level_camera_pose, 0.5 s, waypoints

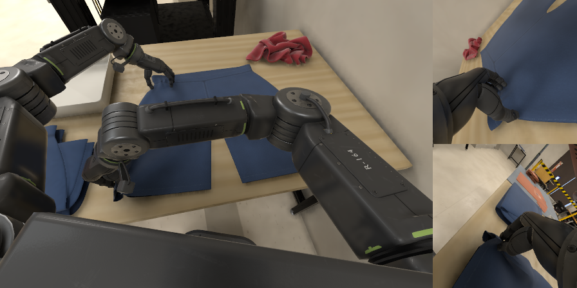R -238 410 146, 0 100 0, -99 0 -10, 0, tips 10 29 105, 18 39 104, 2 40 106, -11 38 102, -23 40 92. L -200 447 529, 0 100 0, -97 0 -22, 56, tips 12 -5 104, 17 -73 105, 3 -73 105, -11 -74 102, -23 -74 92. Base. Head 8 58. Camera 461, 0 85 53, 100 0 0
R441602286500600500401500490000t500500500i500500500m500500500r500500500l500500500 L450612382500600500403500478056t500500500i500500500m500500500r500500500l500500500 B500500500 E500500

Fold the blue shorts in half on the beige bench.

Rt507538479i496481489m503488493l500501500 L450613382500600500403500478055t500499500i501500500m501500500 E501500
